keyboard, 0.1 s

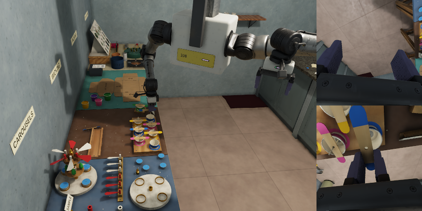R -21 883 1394, 1 100 1, -13 0 99, 20. L 432 416 824, 0 100 0, -88 0 47, 94. Base. Camera 1000, 1 53 85, 100 -3 0

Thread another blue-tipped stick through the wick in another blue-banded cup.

R> d2 f5 w1 x4
